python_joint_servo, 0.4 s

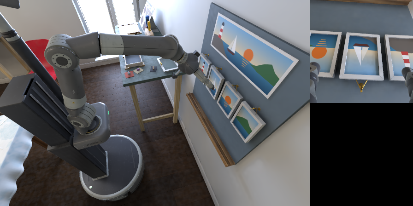R joints 23 10 22 93 -14 37 -98, 748 -46 1138, 71 -3 -71, 4 100 0, 152, tips 0 -92 176, 30 124 157, 0 91 178, -30 124 157. Torso joints 622. Base. Camera 365 -574 1631, 13 64 -76, 96 -27 -6
arm.servo_j([0.408, 0.175, 0.376, 1.631, -0.253, 0.654, -1.714])
arm.gripper.move(0.152)
arm.move_thumb(0.000, -0.092, 0.176)
arm.move_index(0.030, 0.124, 0.157)
arm.move_middle(0.000, 0.091, 0.178)
arm.move_ring(-0.030, 0.124, 0.157)
torso.move(0.622)
base.move(0.000, 0.000, 0.000)

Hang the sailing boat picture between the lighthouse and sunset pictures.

arm.servo_j([0.526, -0.076, 0.344, 1.837, 0.042, 0.685, -2.015])
arm.move_middle(0.000, 0.090, 0.178)
